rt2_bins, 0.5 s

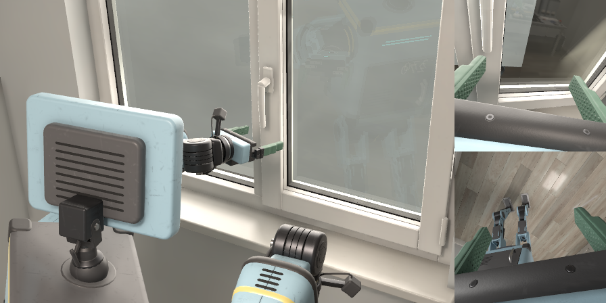R 370 -252 1306, 0 0 -100, 0 -100 0, 110. L 507 445 1325, 86 47 -18, 48 -88 0, 110. Camera 63 -1146 2226, 19 85 -49, 97 -24 -4

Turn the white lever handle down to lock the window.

1 128 128 128 128 128 128 0 128 128 128 128 128 128 0
